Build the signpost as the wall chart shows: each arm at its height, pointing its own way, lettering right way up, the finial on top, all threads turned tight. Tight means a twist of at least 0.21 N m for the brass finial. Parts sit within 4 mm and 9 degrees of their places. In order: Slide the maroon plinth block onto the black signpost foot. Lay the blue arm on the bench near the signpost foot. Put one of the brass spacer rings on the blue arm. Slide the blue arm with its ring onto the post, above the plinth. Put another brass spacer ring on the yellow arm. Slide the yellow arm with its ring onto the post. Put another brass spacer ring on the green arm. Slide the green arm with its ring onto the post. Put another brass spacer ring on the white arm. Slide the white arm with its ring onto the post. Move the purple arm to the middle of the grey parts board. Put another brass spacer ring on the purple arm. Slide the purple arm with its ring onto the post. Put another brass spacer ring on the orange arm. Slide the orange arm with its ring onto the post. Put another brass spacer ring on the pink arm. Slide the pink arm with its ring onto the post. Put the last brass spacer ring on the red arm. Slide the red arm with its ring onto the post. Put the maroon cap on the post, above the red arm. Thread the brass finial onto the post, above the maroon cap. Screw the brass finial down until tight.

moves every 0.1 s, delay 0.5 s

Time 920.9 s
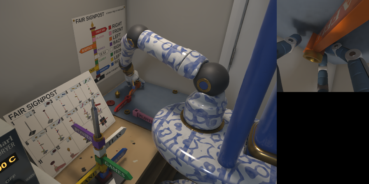C533 R494671539521582553407500538033t500450647i510506647m490506646e500564450

Rt500519493i499493498m500493499
Rt500520492i499490498m500490499
Rt500520491i499487497m500487497
hold
hold
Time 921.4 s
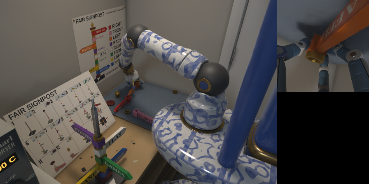C533 R494671539521582553407500538024t500467648i510509647m490509647e500564450

R500496500498500502500
R500491500497500503500
R501483500
R500476499
R496466495
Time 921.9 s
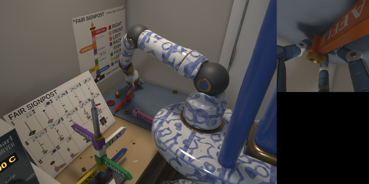C533 R494671539521582553407500538023t500469646i510509647m490509648e500564450

R492459490
R485458482
R479460473499502500500
R473460463
R470459455500503500500
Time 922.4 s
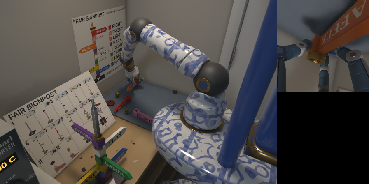C533 R494663538519584551407498538023t500469646i510509648m489509648e503557451

R470459451
R471460450499503499500
R473460448499503499500
R474460447499503499500
R475461445500503499500
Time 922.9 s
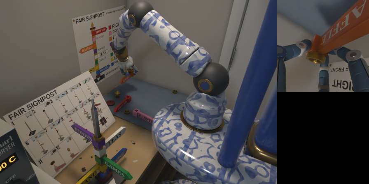C533 R482640522519584550408498540023t500469646i510509648m489509648e501537435

R477463445500503500500
R478464443499503500500
R479464442499504499500
R480466440499504499500
R481468439500503499500
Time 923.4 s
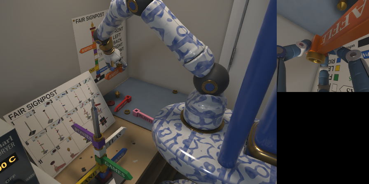C533 R470621498521584549410498543023t500469646i510509648m489509648e502525419

R484469438500503499500
R485470437500503499500
R487472437499504500500
R489474436499504500500
R491475434500503499500
